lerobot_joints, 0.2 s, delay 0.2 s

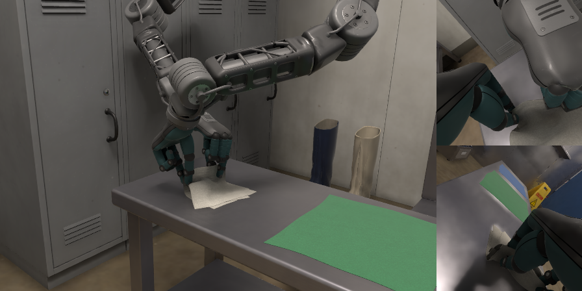R joints 47 17 -91 74 78 -19 -44, 457 111 483, 19 21 -96, 6 97 22, 0, tips 15 37 125, 18 52 126, 6 45 63, -10 44 56. L joints 42 13 -51 54 64 -73 -67, 540 89 486, -8 23 -97, 4 97 22, 0, tips 15 -34 125, 17 -49 125, 6 -45 63, -10 -43 56. Torso joints 144. Camera 1155 685 831, -74 -60 -30, -64 77 2
{"right_j1.pos": 47.2, "right_j2.pos": 16.5, "right_j3.pos": -90.9, "right_j4.pos": 73.9, "right_j5.pos": 77.6, "right_j6.pos": -19.5, "right_j7.pos": -44.1, "right_grip.pos": 0, "right_thumb_x.pos": 15.3, "right_thumb_y.pos": 37.2, "right_thumb_z.pos": 125.1, "right_index_x.pos": 17.9, "right_index_y.pos": 51.7, "right_index_z.pos": 125.7, "right_middle_x.pos": 6.4, "right_middle_y.pos": 45.2, "right_middle_z.pos": 62.6, "right_ring_x.pos": -9.8, "right_ring_y.pos": 43.5, "right_ring_z.pos": 55.6, "left_j1.pos": 41.7, "left_j2.pos": 12.8, "left_j3.pos": -51.1, "left_j4.pos": 53.8, "left_j5.pos": 63.8, "left_j6.pos": -72.5, "left_j7.pos": -66.7, "left_grip.pos": 0, "left_thumb_x.pos": 15.1, "left_thumb_y.pos": -34.1, "left_thumb_z.pos": 124.9, "left_index_x.pos": 17.0, "left_index_y.pos": -48.6, "left_index_z.pos": 124.8, "left_middle_x.pos": 6.3, "left_middle_y.pos": -44.9, "left_middle_z.pos": 62.7, "left_ring_x.pos": -10.0, "left_ring_y.pos": -42.9, "left_ring_z.pos": 55.7, "t1.pos": 143.8}

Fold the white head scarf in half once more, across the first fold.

{"right_j1.pos": 47.3, "right_j2.pos": 16.6, "right_j3.pos": -85.9, "right_j4.pos": 86.5, "right_j5.pos": 42.8, "right_j6.pos": -31.9, "right_j7.pos": -15.4, "right_grip.pos": 0, "right_thumb_x.pos": 17.0, "right_thumb_y.pos": 57.8, "right_thumb_z.pos": 117.3, "right_index_x.pos": 19.9, "right_index_y.pos": 32.1, "right_index_z.pos": 116.9, "right_middle_x.pos": 6.4, "right_middle_y.pos": 44.4, "right_middle_z.pos": 62.7, "right_ring_x.pos": -9.8, "right_ring_y.pos": 43.6, "right_ring_z.pos": 55.5, "left_j1.pos": 40.5, "left_j2.pos": 21.4, "left_j3.pos": -46.0, "left_j4.pos": 69.5, "left_j5.pos": 68.8, "left_j6.pos": -79.9, "left_j7.pos": -62.9, "left_grip.pos": 0, "left_thumb_x.pos": 17.3, "left_thumb_y.pos": -54.9, "left_thumb_z.pos": 117.8, "left_index_x.pos": 20.3, "left_index_y.pos": -31.1, "left_index_z.pos": 116.9, "left_middle_x.pos": 6.3, "left_middle_y.pos": -44.4, "left_middle_z.pos": 63.0, "left_ring_x.pos": -10.0, "left_ring_y.pos": -42.0, "left_ring_z.pos": 56.4, "t1.pos": 143.8}
